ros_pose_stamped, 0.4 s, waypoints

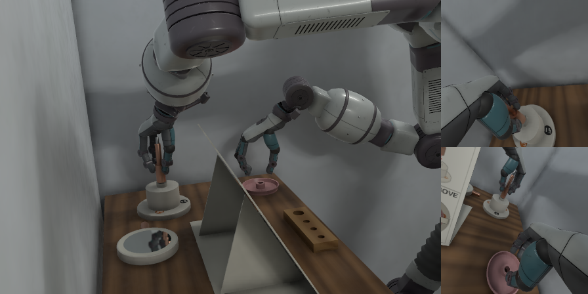R 472 -260 68, 1 0 -100, 100 -7 1, 44, tips 21 26 153, 34 90 155, 9 90 154. L 732 -111 131, 0 0 -100, -82 57 1, 20, tips 21 -38 153, 35 -79 155, 9 -77 154. Base. Camera 386 1074 551, 14 -95 -29, -99 -13 -6
right_pose: {position: {x: 0.4717, y: -0.2598, z: 0.0684}, orientation: {x: 0.732, y: 0.681, z: 0.002, w: 0.004}}
right_gripper: {position: 0.0437}
right_thumb: {thumb_x: 0.0211, thumb_y: 0.0263, thumb_z: 0.1528}
right_index: {index_x: 0.0335, index_y: 0.0904, index_z: 0.1545}
right_middle: {middle_x: 0.0087, middle_y: 0.0905, middle_z: 0.1540}
left_pose: {position: {x: 0.7319, y: -0.1113, z: 0.1313}, orientation: {x: 0.464, y: -0.886, z: -0.003, w: 0.001}}
left_gripper: {position: 0.0197}
left_thumb: {thumb_x: 0.0212, thumb_y: -0.0380, thumb_z: 0.1526}
left_index: {index_x: 0.0348, index_y: -0.0794, index_z: 0.1548}
left_middle: {middle_x: 0.0087, middle_y: -0.0768, middle_z: 0.1543}
base: {forward: 0.0000, left: 0.0000, turn_left: 0.000}

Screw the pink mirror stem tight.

right_pose: {position: {x: 0.4719, y: -0.2597, z: 0.0687}, orientation: {x: 0.732, y: 0.681, z: 0.002, w: 0.004}}
right_gripper: {position: 0.0440}
right_thumb: {thumb_x: 0.0212, thumb_y: 0.0261, thumb_z: 0.1528}
right_index: {index_x: 0.0335, index_y: 0.0910, index_z: 0.1545}
left_pose: {position: {x: 0.7309, y: -0.1134, z: 0.1309}, orientation: {x: 0.737, y: -0.676, z: -0.005, w: 0.002}}
left_gripper: {position: 0.0259}
left_thumb: {thumb_x: 0.0213, thumb_y: -0.0351, thumb_z: 0.1526}
left_index: {index_x: 0.0348, index_y: -0.0827, index_z: 0.1539}
left_middle: {middle_x: 0.0087, middle_y: -0.0797, middle_z: 0.1533}
base: {forward: 0.0001, left: -0.0001, turn_left: 0.000}
